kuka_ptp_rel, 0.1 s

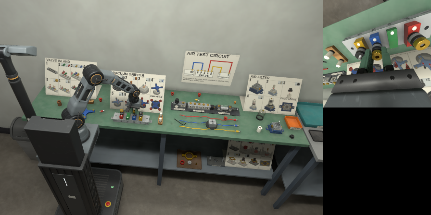R joints 52 26 111 0 43 135, 324 -333 102, 0 0 -100, 12 99 0, 24. Torso joints 532. Base. Camera -922 -566 1323, 73 2 -68, 8 -100 5

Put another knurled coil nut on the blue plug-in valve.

PTP_REL {A1 0.00, A2 -0.26, A3 0.43, A4 0.00, A5 -0.68, A6 10.25}
GRIP(15.5)
